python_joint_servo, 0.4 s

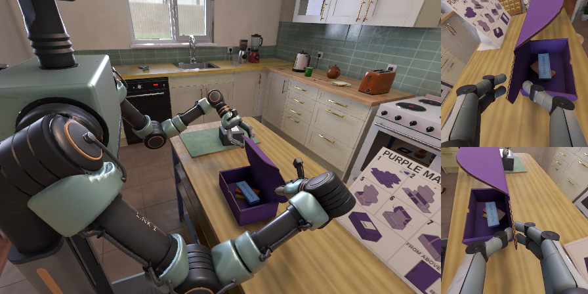R joints 27 15 94 63 -97 25, 577 -145 1029, 22 75 -63, 98 -17 13, 0, tips 0 -8 145, 12 6 146, -12 7 146. L joints 23 16 98 64 -90 19, 580 148 1027, 32 -74 -59, -94 -18 -29, 27, tips 0 22 145, 12 -22 147, -12 -22 147. Torso joints 753. Base. Camera 205 -537 1473, 30 80 -52, 94 -34 3
right.servo_j([0.471, 0.255, 1.647, 1.108, -1.692, 0.432])
right.gripper.move(0.000)
right.move_thumb(0.000, -0.008, 0.145)
right.move_index(0.012, 0.006, 0.146)
right.move_middle(-0.012, 0.007, 0.146)
left.servo_j([0.397, 0.282, 1.718, 1.118, -1.565, 0.327])
left.gripper.move(0.027)
left.move_thumb(0.000, 0.022, 0.145)
left.move_index(0.012, -0.022, 0.147)
left.move_middle(-0.012, -0.022, 0.147)
torso.move(0.753)
base.move(0.000, 0.000, 0.000)

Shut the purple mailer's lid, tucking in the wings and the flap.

right.move_thumb(0.000, 0.005, 0.138)
right.move_index(0.012, -0.004, 0.142)
right.move_middle(-0.012, -0.003, 0.142)
left.gripper.move(0.011)
left.move_thumb(0.000, 0.014, 0.146)
left.move_index(0.012, -0.013, 0.147)
left.move_middle(-0.012, -0.013, 0.147)
